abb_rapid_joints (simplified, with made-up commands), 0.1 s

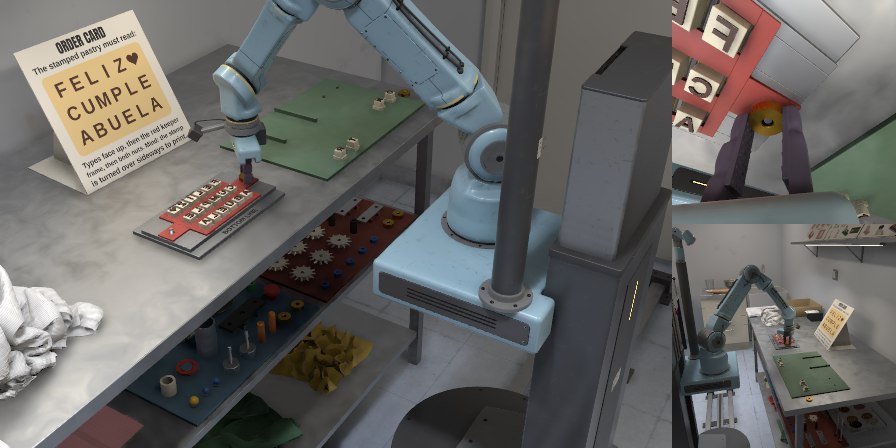R joints -33 36 -23 111 13 42 117, 519 141 889, 2 1 -100, 74 -67 0, 25. Torso joints 502. Base. Camera -457 1304 1739, 46 -70 -55, -84 -54 -1
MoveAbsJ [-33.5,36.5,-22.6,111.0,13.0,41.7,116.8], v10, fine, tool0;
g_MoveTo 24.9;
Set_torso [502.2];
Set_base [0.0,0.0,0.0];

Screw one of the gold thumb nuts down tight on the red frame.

MoveAbsJ [-38.5,37.4,-29.5,111.8,18.6,43.1,132.5], v300, fine, tool0;
g_MoveTo 16.1;
